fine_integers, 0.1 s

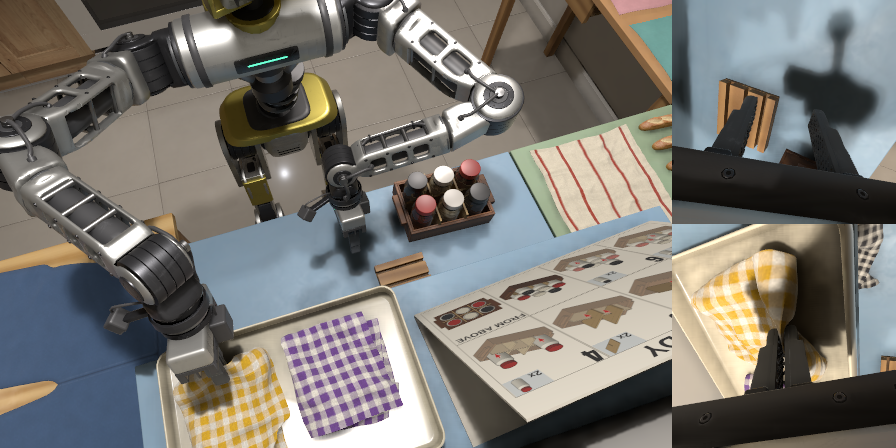R 615 -188 1214, 47 0 -88, -88 0 -47, 4. L 382 73 961, 31 0 -95, -95 -1 -31, 51. Base. Camera 713 -22 1849, -38 7 -92, 28 96 -4
61460,-18759,121359,-19491,19503,-4822,373,38250,7279,96147,-20593,20471,-3293,5058,0,0,0

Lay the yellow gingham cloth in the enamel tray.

60993,-19094,120340,-19747,19723,-4581,0,38247,7279,96142,-20593,20471,-3292,5058,2,0,0
